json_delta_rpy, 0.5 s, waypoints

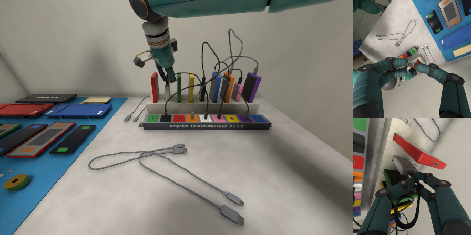R 646 28 139, 58 -11 -81, 74 49 46, 0, tips 0 -2 141, 12 13 148, -12 -5 142. L 469 223 366, 1 -27 -96, 64 74 -20, 16, tips 0 17 130, 12 -16 130, -12 -16 130. Base. Head 0 33. Camera 196 0 261, 84 0 -54, 0 -100 0

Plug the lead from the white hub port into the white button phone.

{"right": {"position": {"x": 1.0, "y": -0.1, "z": 2.3}, "rotation": {"roll": -1.0, "pitch": 1.0, "yaw": -0.5}, "thumb": {"thumb_x": 0.0, "thumb_y": 25.6, "thumb_z": -18.5}, "index": {"index_x": 0.0, "index_y": -34.5, "index_z": -18.5}, "middle": {"middle_x": 0.0, "middle_y": -17.0, "middle_z": -10.9}}, "left": {"position": {"x": 1.2, "y": -0.1, "z": 1.0}, "rotation": {"roll": 0.0, "pitch": 0.0, "yaw": 0.1}, "grip": 0.13, "thumb": {"thumb_x": 0.0, "thumb_y": 0.5, "thumb_z": -0.6}, "index": {"index_x": 0.0, "index_y": -0.1, "index_z": -0.1}, "middle": {"middle_x": 0.0, "middle_y": 0.0, "middle_z": -0.2}}, "base": {"forward": 0.0, "left": -0.1, "turn_left": 0.0}, "head": {"pan": -0.1, "tilt": 0.0}}
